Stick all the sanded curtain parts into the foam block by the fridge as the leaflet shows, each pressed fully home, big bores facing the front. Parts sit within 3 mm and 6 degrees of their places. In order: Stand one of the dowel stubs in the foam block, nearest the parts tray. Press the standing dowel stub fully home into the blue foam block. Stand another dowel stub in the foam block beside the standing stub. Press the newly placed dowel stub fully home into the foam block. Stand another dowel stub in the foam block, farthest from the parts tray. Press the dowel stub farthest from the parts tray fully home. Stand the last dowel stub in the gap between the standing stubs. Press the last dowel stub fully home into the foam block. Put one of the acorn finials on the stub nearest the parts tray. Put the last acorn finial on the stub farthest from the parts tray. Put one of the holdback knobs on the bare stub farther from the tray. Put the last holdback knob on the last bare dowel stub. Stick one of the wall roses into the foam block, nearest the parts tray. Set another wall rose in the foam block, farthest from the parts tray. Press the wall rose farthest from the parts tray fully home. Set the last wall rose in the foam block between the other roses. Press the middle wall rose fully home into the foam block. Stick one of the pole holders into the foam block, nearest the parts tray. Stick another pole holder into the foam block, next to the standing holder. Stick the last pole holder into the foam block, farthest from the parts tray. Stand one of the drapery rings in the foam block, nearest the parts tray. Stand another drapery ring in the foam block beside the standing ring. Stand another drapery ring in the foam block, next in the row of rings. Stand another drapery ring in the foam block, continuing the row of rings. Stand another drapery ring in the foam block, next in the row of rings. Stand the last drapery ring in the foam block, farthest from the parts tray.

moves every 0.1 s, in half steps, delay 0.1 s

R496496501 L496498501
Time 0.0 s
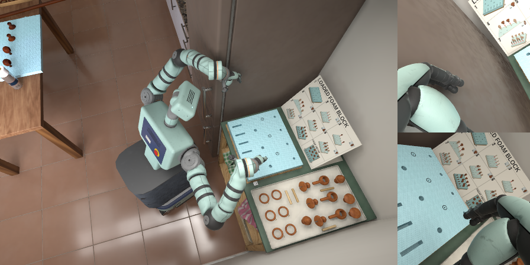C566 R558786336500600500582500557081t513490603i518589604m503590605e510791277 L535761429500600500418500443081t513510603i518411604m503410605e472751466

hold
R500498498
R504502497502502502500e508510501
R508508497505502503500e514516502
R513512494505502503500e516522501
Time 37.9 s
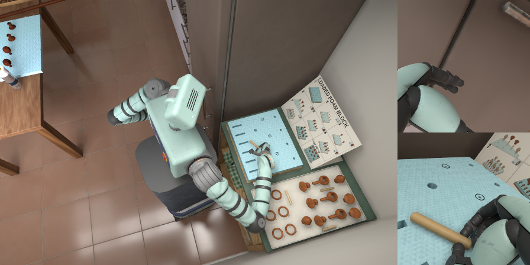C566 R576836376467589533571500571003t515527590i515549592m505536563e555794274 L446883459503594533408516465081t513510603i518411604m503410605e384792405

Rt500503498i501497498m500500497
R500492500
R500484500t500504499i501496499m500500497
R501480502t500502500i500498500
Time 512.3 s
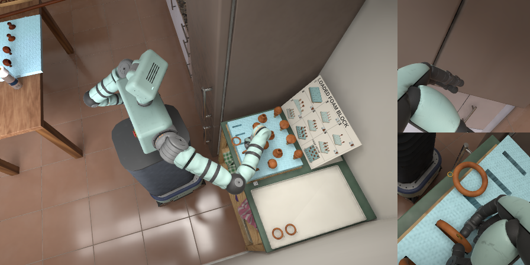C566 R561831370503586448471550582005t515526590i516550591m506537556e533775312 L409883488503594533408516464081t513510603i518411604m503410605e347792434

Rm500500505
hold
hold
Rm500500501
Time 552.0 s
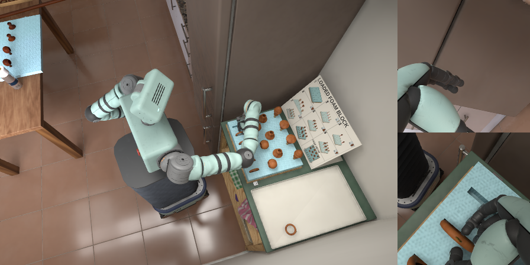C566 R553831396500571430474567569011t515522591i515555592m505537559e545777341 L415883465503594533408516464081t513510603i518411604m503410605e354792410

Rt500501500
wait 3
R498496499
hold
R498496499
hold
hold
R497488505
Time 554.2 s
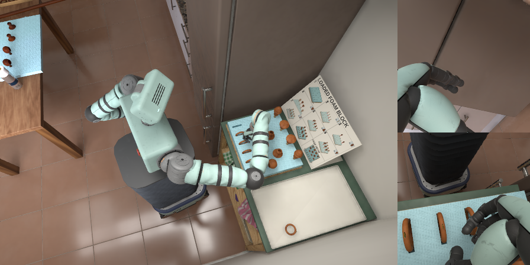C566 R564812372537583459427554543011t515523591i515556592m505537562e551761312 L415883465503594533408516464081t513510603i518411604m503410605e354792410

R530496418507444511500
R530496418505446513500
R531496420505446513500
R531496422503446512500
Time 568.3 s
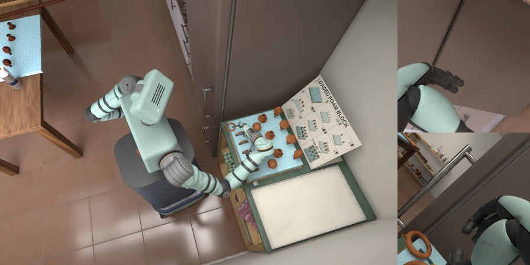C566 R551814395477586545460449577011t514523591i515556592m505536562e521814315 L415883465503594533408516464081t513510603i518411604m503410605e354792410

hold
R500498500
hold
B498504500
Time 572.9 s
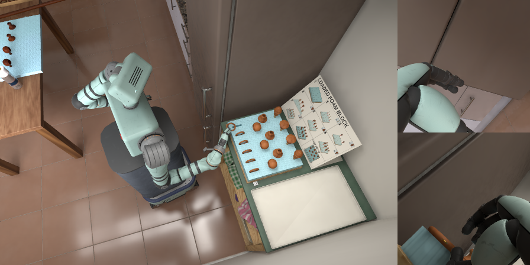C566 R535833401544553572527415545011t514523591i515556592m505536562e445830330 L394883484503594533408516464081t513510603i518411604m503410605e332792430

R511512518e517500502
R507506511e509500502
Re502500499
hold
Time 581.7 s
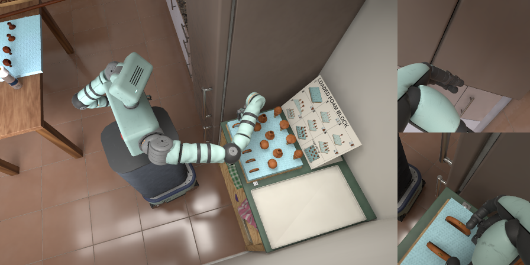C566 R550810400490586450478547585027t513512591i513567591m505536562e529765343 L394883485503594533408516464081t513510603i518411604m503410605e332792430

R513478389547520504500
R511488390549520504500
R511494390548518502500
R510496388547518498500
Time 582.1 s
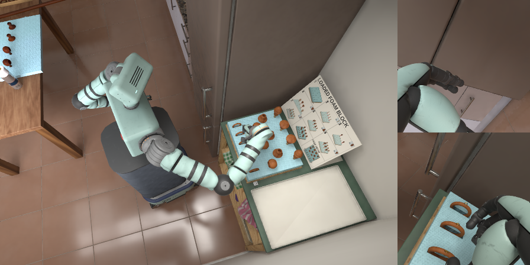C566 R553807378483598486490512599027t513512591i513567591m505536562e521773310 L394883484503594533408516464081t513510603i518411604m503410605e332792430

R510498388547520498500
R510500388548520496500e413536421
R511502390548518494500e414540440
R511502390546518492500e422538456
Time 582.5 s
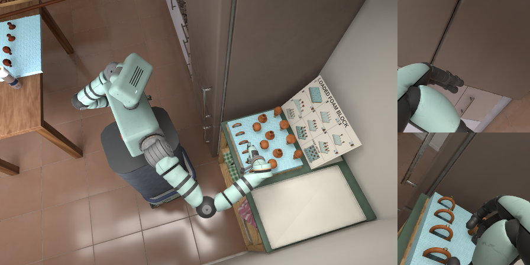C566 R555806354488596525504475597027t513512591i513567591m505536562e502779288 L394883484503594533408516464081t513510603i518411604m503410605e332792430

R509504390547520490500
R509506390546520488500
R509506392546518486500
R508506395544518485500
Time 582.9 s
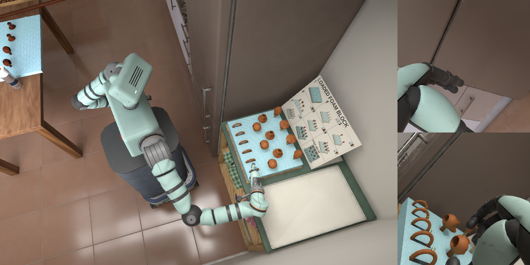C566 R558806331501581559514442580027t513512591i513567591m505536562e487788281 L394883484503594533408516464081t513510603i518411604m503410605e332792430

R507506401541518483500
R507508422534516487500
R506506445524512490500
R503504470513506495500
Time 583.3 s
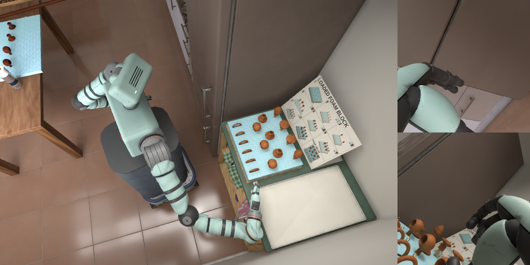C566 R560807312518560578514420558027t513512591i513567591m505536562e483792281 L394883484503594533408516464081t513510603i518411604m503410605e332792430

hold
hold
hold
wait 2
R501498504
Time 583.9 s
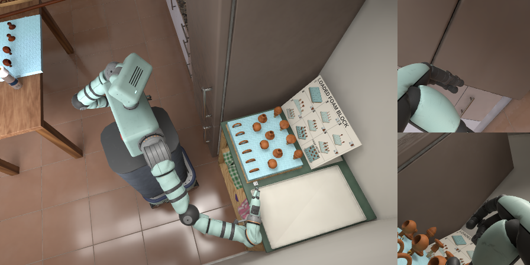C566 R560808309520557580514418555027t513512591i513567591m505536562e483793282 L394883484503594533408516464081t513510603i518411604m503410605e332792430

hold
R501496504
hold
R501498502
hold
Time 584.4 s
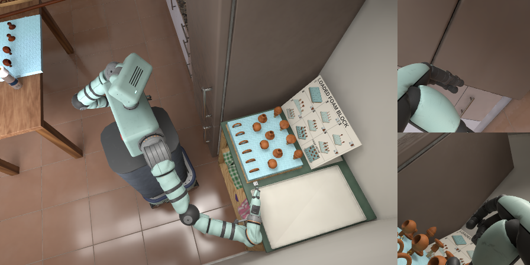C566 R561808310520557580514418555027t513512591i513567591m505536562e484793282 L394883484503594533408516464081t513510603i518411604m503410605e332792430

hold
hold
hold
hold
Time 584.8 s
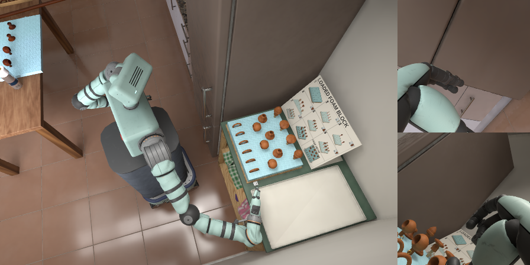C566 R561808310520557580514418555027t513512591i513567591m505536562e484793282 L394883484503594533408516464081t513510603i518411604m503410605e332792430

hold
hold
hold
hold
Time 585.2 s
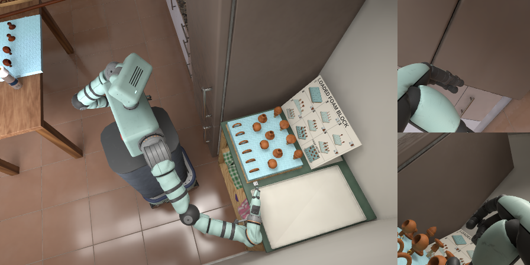C566 R561808310520557580514418555027t513512591i513567591m505536562e484793282 L394883484503594533408516464081t513510603i518411604m503410605e332792430

done
